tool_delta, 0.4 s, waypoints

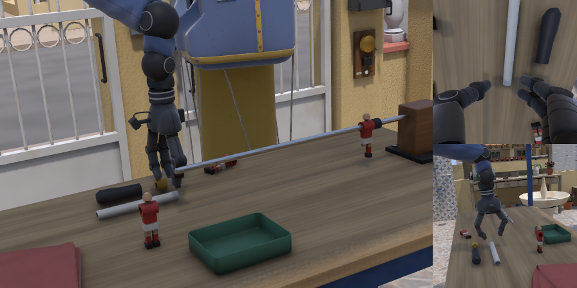R -145 508 1331, 0 100 -2, -47 2 88, 54, tips 0 -39 176, 15 37 178, -15 37 178. Camera 1378, -2 31 95, 100 7 0

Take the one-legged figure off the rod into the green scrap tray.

R371472435509500500498t500501500i500499500m500498500
